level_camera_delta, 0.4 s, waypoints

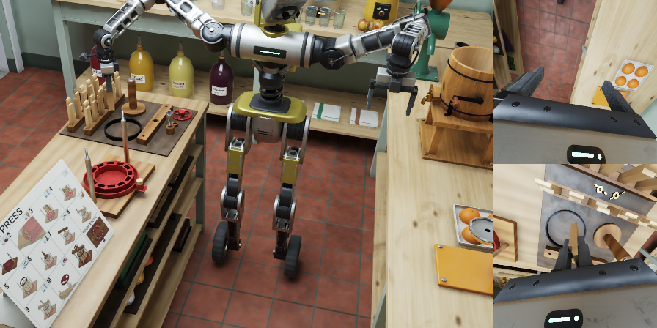R -488 1082 1915, 1 100 1, -26 0 97, 13. L 486 846 1455, 0 100 0, 98 0 -22, 110. Base. Camera 1273, 3 60 80, 100 -5 0

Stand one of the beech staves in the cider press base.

R496540490499512501487 L500500500 B500500500
